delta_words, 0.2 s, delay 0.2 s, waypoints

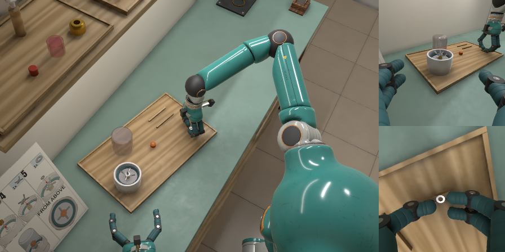R 116 1303 896, 1 100 -3, 51 -3 -86, 13, tips 0 -16 129, 12 14 131, -12 15 130. L -55 1205 507, -18 17 97, 98 -1 18, 108, tips 0 63 145, 12 -62 147, -12 -62 147. Base. Camera 1321, 7 82 57, 100 -9 0

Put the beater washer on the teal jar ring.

R down 2 open 1t500500500i500501500m500501500 L right 0t500499500i500499500m500499500 B500500500
